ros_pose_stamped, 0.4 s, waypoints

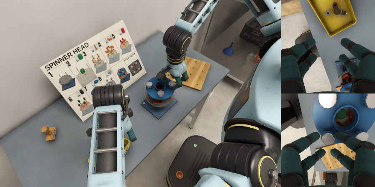R 354 -26 165, -2 -8 -100, 98 -19 0, 29, tips 18 -23 131, 19 22 131, -19 12 128, -19 -13 128. L 386 275 175, 0 0 -100, 91 -42 0, 46, tips 19 31 131, 19 -31 131, -19 -32 131, -19 31 131. Base. Camera 184 406 739, 36 -44 -82, -82 -57 -5
right_pose: {position: {x: 0.3536, y: -0.0256, z: 0.1654}, orientation: {x: 0.770, y: 0.636, z: -0.032, w: 0.024}}
right_gripper: {position: 0.0288}
right_thumb: {thumb_x: 0.0182, thumb_y: -0.0231, thumb_z: 0.1311}
right_index: {index_x: 0.0186, index_y: 0.0220, index_z: 0.1311}
right_middle: {middle_x: -0.0186, middle_y: 0.0124, middle_z: 0.1281}
right_ring: {ring_x: -0.0186, ring_y: -0.0132, ring_z: 0.1279}
left_pose: {position: {x: 0.3860, y: 0.2754, z: 0.1746}, orientation: {x: 0.842, y: 0.539, z: 0.000, w: 0.002}}
left_gripper: {position: 0.0460}
left_thumb: {thumb_x: 0.0191, thumb_y: 0.0308, thumb_z: 0.1308}
left_index: {index_x: 0.0186, index_y: -0.0315, index_z: 0.1311}
left_middle: {middle_x: -0.0186, middle_y: -0.0316, middle_z: 0.1312}
left_ring: {ring_x: -0.0186, ring_y: 0.0315, ring_z: 0.1313}
base: {forward: 0.0000, left: 0.0000, turn_left: 0.000}

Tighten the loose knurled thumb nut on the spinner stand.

right_pose: {position: {x: 0.3639, y: -0.0211, z: 0.1656}, orientation: {x: 0.291, y: 0.956, z: -0.014, w: 0.037}}
right_gripper: {position: 0.0292}
right_thumb: {thumb_x: 0.0182, thumb_y: -0.0236, thumb_z: 0.1311}
right_index: {index_x: 0.0186, index_y: 0.0223, index_z: 0.1310}
right_middle: {middle_x: -0.0186, middle_y: 0.0216, middle_z: 0.1310}
right_ring: {ring_x: -0.0186, ring_y: -0.0213, ring_z: 0.1310}
left_pose: {position: {x: 0.3858, y: 0.2744, z: 0.1749}, orientation: {x: 0.842, y: 0.539, z: 0.001, w: 0.002}}
left_gripper: {position: 0.0457}
left_thumb: {thumb_x: 0.0191, thumb_y: 0.0306, thumb_z: 0.1304}
left_index: {index_x: 0.0186, index_y: -0.0316, index_z: 0.1311}
left_middle: {middle_x: -0.0186, middle_y: -0.0319, middle_z: 0.1307}
left_ring: {ring_x: -0.0186, ring_y: 0.0318, ring_z: 0.1309}
base: {forward: -0.0001, left: 0.0001, turn_left: 0.000}
